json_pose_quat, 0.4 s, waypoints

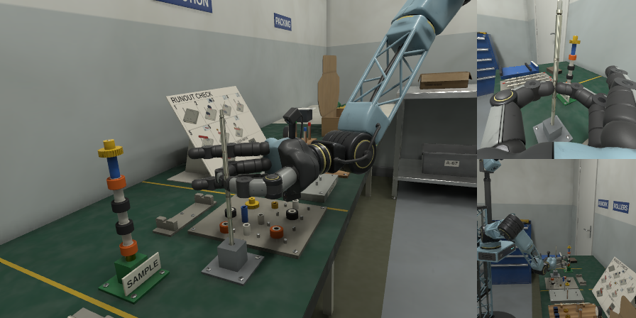R 546 203 912, 23 97 0, 97 -23 0, 0, tips 0 -16 157, 30 98 176, 0 8 160, -30 98 176. Camera 184 495 1079, 72 -64 -27, -68 -73 -7
{"arm": {"position": [0.546, 0.203, 0.912], "rotation": [0.437, -0.554, -0.437, -0.557], "gripper": 0.000, "thumb": [0.000, -0.016, 0.157], "index": [0.030, 0.098, 0.176], "middle": [0.000, 0.008, 0.160], "ring": [-0.030, 0.098, 0.176]}}

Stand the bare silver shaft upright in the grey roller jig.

{"arm": {"position": [0.546, 0.203, 0.888], "rotation": [0.437, -0.556, -0.438, -0.555], "thumb": [0.000, -0.005, 0.151], "middle": [0.000, -0.010, 0.148]}}
